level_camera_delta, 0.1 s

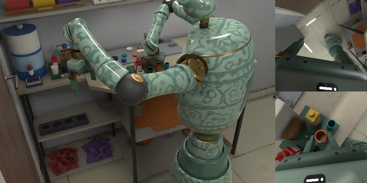R 99 804 1482, 24 83 50, 92 -2 -40, 42. L -212 565 896, 0 100 0, 39 0 92, 110. Base. Camera 889, -2 56 83, 100 3 0

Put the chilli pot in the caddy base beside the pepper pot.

R498502495508500497498 L500500500
